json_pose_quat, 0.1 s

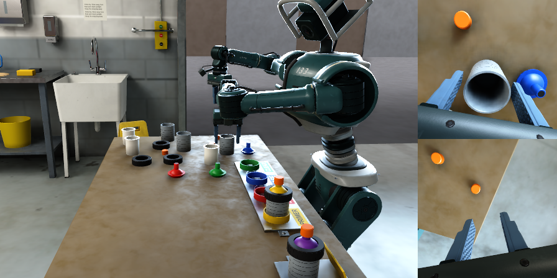R 327 -411 159, -1 0 -100, 58 -82 -1, 39. L 319 -182 53, -1 -10 -99, -100 7 0, 72. Base. Camera 508 1231 490, -8 -95 -29, -100 8 1
{"right": {"position": [0.327, -0.411, 0.159], "rotation": [0.002, -0.953, -0.302, 0.002], "gripper": 0.039}, "left": {"position": [0.319, -0.182, 0.053], "rotation": [0.039, 0.681, -0.730, 0.035], "gripper": 0.072}, "base": [0.000, 0.000, 0.000]}

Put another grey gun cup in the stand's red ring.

{"left": {"position": [0.319, -0.182, 0.054], "gripper": 0.035}}
